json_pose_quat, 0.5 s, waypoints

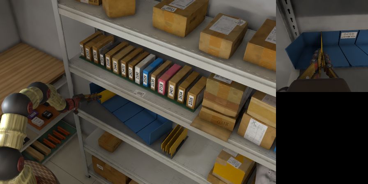R 848 296 90, 93 -20 -30, -21 -98 0, 2. Base. Camera -233 -797 1483, 61 43 -67, 58 -81 0
{"arm": {"position": [0.848, 0.296, 0.090], "rotation": [0.064, 0.801, -0.085, 0.589], "gripper": 0.002}, "base": [0.000, 0.000, 0.000]}

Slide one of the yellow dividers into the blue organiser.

{"arm": {"position": [0.848, 0.296, 0.089], "rotation": [0.065, 0.801, -0.084, 0.589], "gripper": 0.015}}
